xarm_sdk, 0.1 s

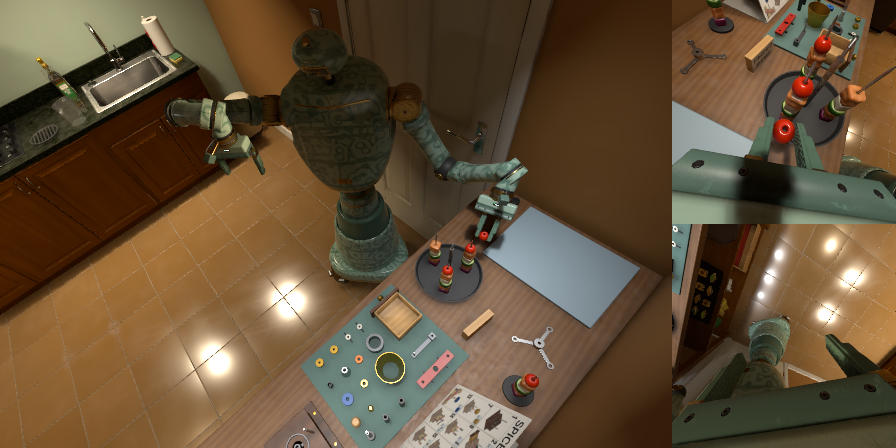R 365 -240 1280, 0 0 -100, 0 -100 0, 110. L 394 499 998, 63 -30 -71, -44 -90 -1, 28. Base. Camera 1042 301 1980, -55 -24 -80, -16 97 -19
right.set_servo_cartesian([364.6, -240.4, 1280.0, -180.0, 0.3, 0.0])
right.set_gripper_position(850)
left.set_servo_cartesian([394.4, 498.6, 998.5, -179.6, -44.5, -26.1])
left.set_gripper_position(217)
base.move(0.0, 0.0, 0.0)

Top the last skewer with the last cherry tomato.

right.set_servo_cartesian([364.7, -240.3, 1280.2, -179.9, 0.3, 0.0])
left.set_servo_cartesian([402.5, 452.5, 1030.4, -180.1, -45.0, -25.9])
left.set_gripper_position(204)
base.move(0.1, 0.0, 0.0)
